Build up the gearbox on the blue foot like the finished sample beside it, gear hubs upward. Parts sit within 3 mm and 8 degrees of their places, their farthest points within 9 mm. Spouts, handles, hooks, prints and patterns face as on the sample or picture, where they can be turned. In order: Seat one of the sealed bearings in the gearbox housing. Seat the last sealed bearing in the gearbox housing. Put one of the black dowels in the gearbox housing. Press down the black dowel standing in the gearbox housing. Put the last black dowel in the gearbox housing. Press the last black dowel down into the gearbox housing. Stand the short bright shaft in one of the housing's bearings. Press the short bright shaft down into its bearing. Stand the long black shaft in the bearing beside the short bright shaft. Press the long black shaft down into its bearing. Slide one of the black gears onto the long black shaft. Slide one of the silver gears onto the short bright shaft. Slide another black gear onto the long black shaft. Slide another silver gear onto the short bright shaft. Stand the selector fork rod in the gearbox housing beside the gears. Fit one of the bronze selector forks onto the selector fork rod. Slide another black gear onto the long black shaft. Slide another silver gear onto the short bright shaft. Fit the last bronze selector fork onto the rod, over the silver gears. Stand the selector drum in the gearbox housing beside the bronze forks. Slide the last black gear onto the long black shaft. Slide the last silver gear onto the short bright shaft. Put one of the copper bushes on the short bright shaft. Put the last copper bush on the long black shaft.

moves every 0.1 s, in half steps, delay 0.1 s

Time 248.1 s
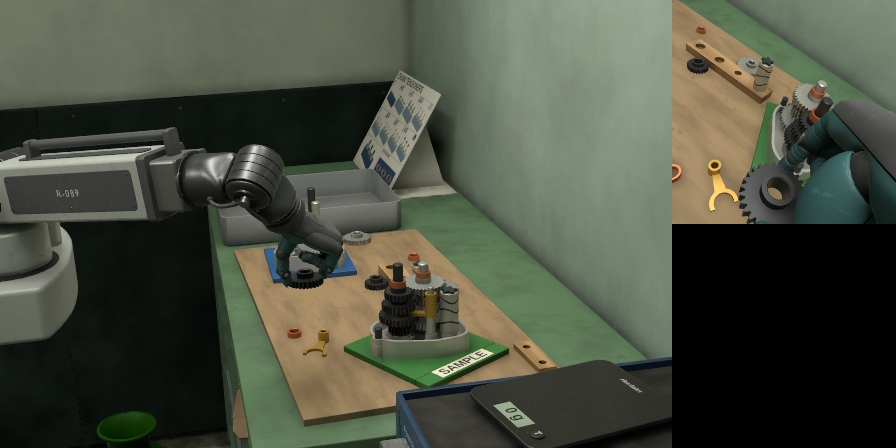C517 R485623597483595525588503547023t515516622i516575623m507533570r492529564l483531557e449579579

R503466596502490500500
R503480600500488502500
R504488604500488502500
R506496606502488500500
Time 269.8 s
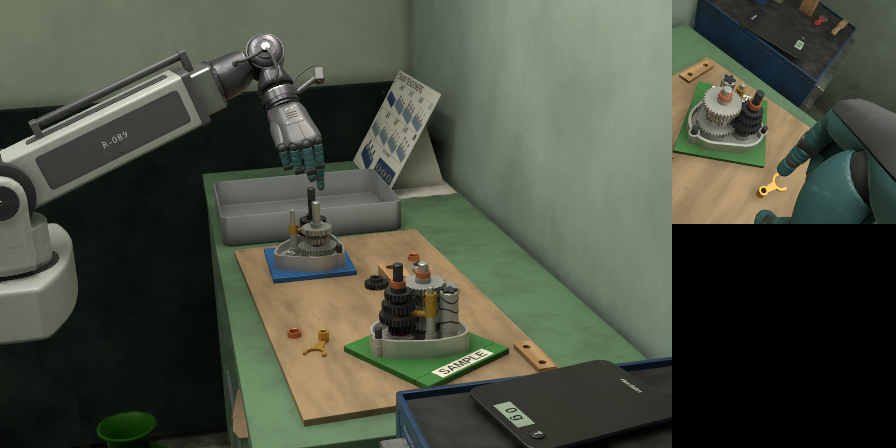C517 R488601647517598509528504404015t515523622i515572623m506536587r491531578l481532571e447560659

R503518462500538498500
R503518462500536498500
R503518462500536498500
R503518462500538498500
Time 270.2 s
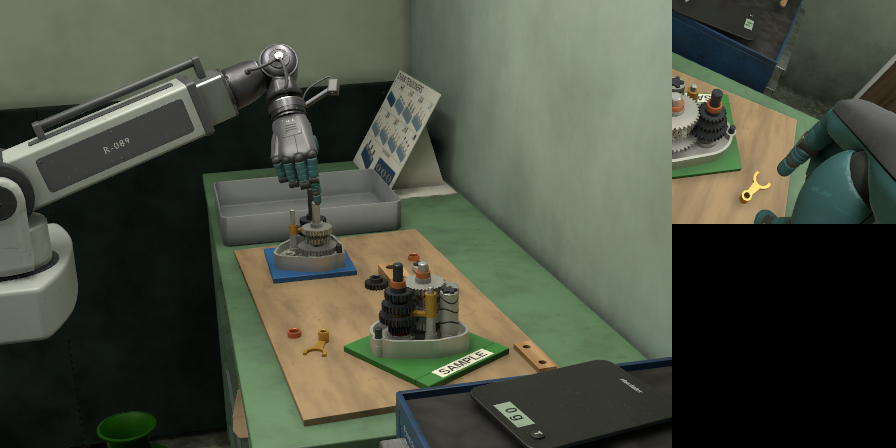C517 R489605639521598504500504400015t515523622i515572623m506536587r491531578l481532571e453563656

R503522464498538498500
R505534464498538500500
R505546464500538500500
R503566464500536498500
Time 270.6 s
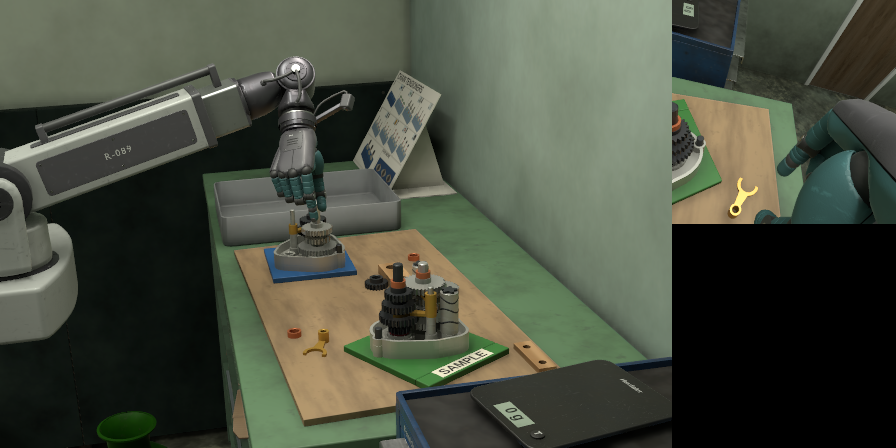C517 R489611631522597497471504404015t515523622i515572623m506536587r491531578l481532571e460568653

R501584466498534498500
R502596472498526500500
R503604480500520500500
R503604488500512500500
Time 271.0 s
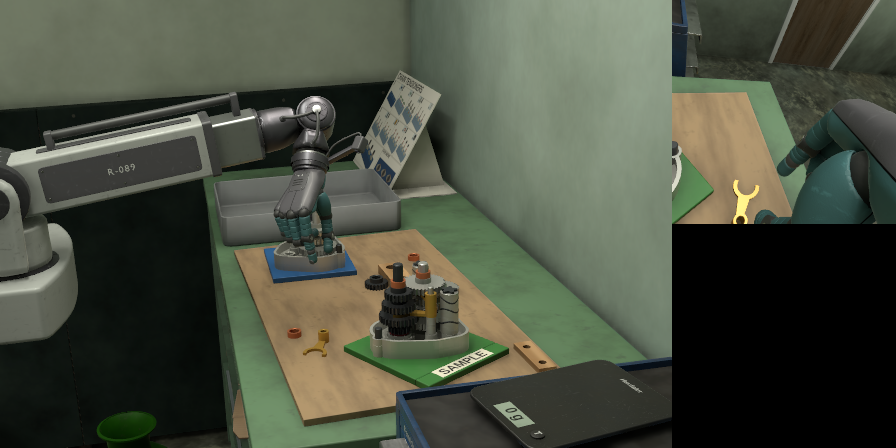C517 R489628623522597490449503414015t515523622i515572623m506536587r491531578l481532571e466582648

R503598492500508500500
R502580496
R500554498
R500530498
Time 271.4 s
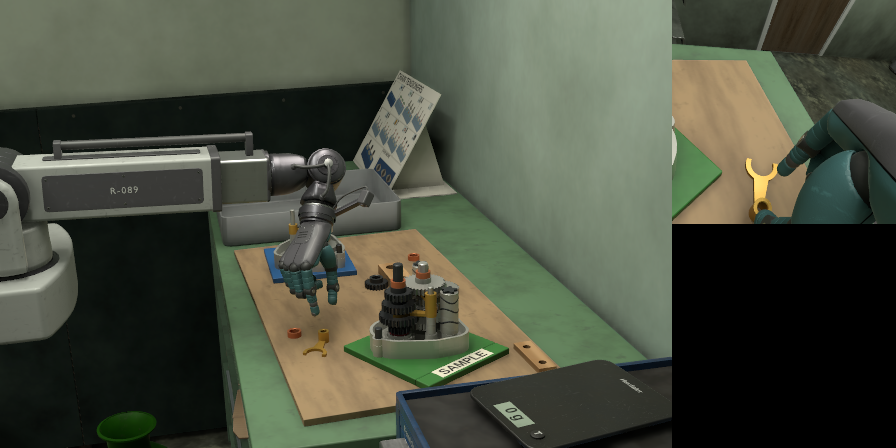C517 R490649621522597489442503418015t515523622i515572623m506536587r491531578l481532571e468599646

R502508500500500500500
R502500500
hold
R502502498
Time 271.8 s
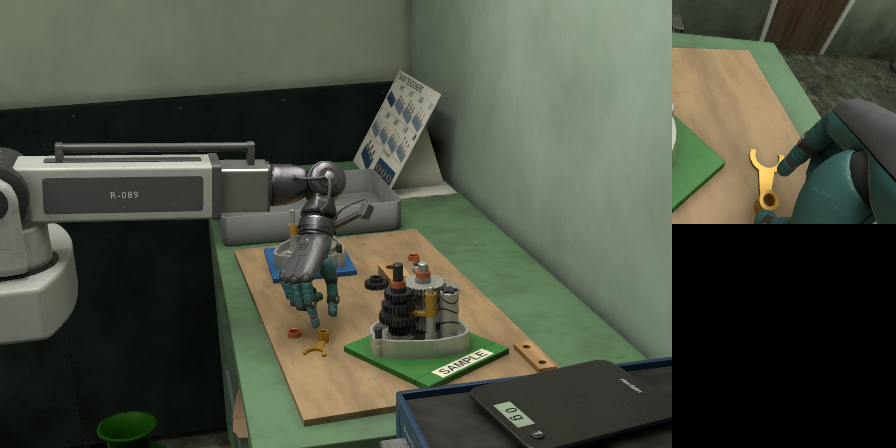C517 R489653621522597489443503418015t515523622i515572623m506536587r491531578l481532571e468602646

R500514498
R496528496
R496532496
R500528498
